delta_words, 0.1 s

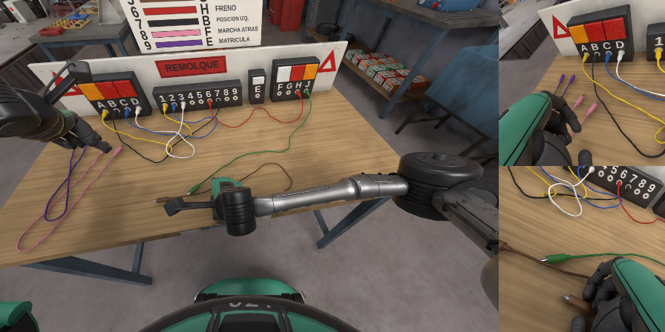R -93 455 218, -25 97 -2, -12 -1 99, 13, tips 18 27 106, 17 67 108, 6 44 74, -10 40 66, -22 39 60. L -355 312 309, 16 97 19, 77 0 -63, 13, tips 17 -27 107, 17 -66 108, 6 -44 74, -10 -40 66, -21 -39 60. Base. Head 0 46. Camera 451, 0 79 61, 100 0 0

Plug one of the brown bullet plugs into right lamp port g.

R down 1 away 1 tipaway 0 close 1t500502500i500498500m500500500r500500499l500500499 L right 0 open 1t500501500i500500500m500500500r500500500l500500500 B500500500
